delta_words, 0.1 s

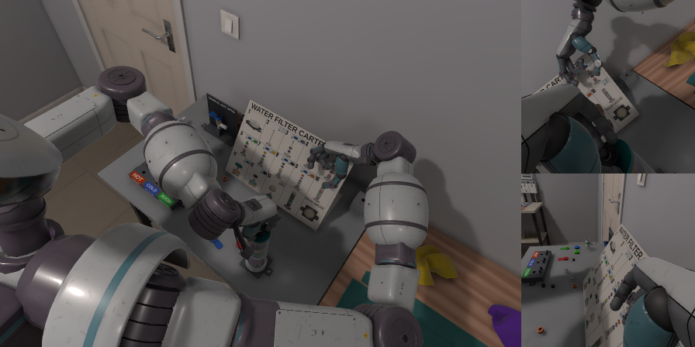R 217 819 600, -42 88 -21, -45 0 89, 39, tips 22 17 145, 22 98 146, 9 54 93. L 33 811 405, 2 100 4, -71 4 -70, 30, tips 22 -32 153, 34 -83 154, 9 -82 154. Base. Camera 1063, 4 81 59, 100 -4 0

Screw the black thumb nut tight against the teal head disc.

R left 1 tipaway 0 open 1t500500500i500500500m500500500 L left 1 up 1 away 2 tipnear 1 cw 27 close 4t500498500i500504500m500499500 B500500500
